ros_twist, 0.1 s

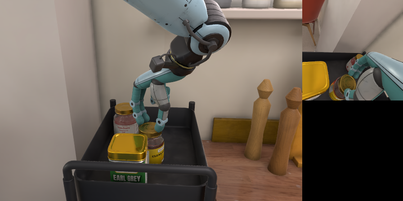R 359 -679 798, 0 0 -100, 99 14 0, 38, tips 18 29 147, 28 83 148, 7 86 149, -12 49 71, -25 48 65. Camera -78 -390 1069, 77 -51 -38, -55 -83 0

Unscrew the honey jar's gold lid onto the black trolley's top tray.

twist: {linear: {x: -0.118, y: -0.035, z: 0.001}, angular: {x: 0.00, y: 0.00, z: 0.00}}
gripper: {position: 0.023}
thumb: {thumb_x: 0.002, thumb_y: 0.019, thumb_z: -0.011}
index: {index_x: 0.001, index_y: -0.012, index_z: 0.002}
middle: {middle_x: 0.001, middle_y: -0.012, middle_z: -0.007}
ring: {ring_x: -0.009, ring_y: 0.010, ring_z: -0.003}
little: {little_x: 0.000, little_y: 0.000, little_z: 0.000}
